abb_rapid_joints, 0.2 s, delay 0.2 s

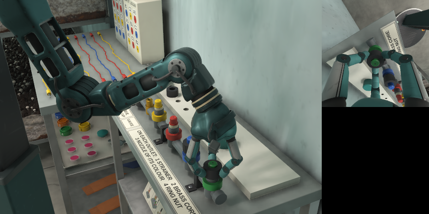R joints 87 17 103 -13 -82 -162, 76 -447 955, 0 -1 -100, 30 95 -1, 34, tips 0 -25 152, 22 13 152, -22 13 152. Torso joints 766. Base. Camera -560 -566 1468, 82 30 -48, 32 -95 -5
MoveAbsJ [87.3,17.1,103.0,-13.1,-81.6,-162.3], vmax, fine, tool0;
g_MoveTo 34.1;
Set_thumb [0.0,-25.2,151.7];
Set_index [21.9,12.6,151.7];
Set_middle [-22.2,12.8,151.6];
Set_torso [765.8];
Set_base [0.0,0.0,0.0];

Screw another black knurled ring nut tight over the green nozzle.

MoveAbsJ [87.1,18.2,100.6,-13.3,-81.1,-162.0], vmax, fine, tool0;
g_MoveTo 19.6;
Set_thumb [0.0,-8.6,144.7];
Set_index [1.2,0.8,140.9];
Set_middle [-2.5,1.0,141.7];
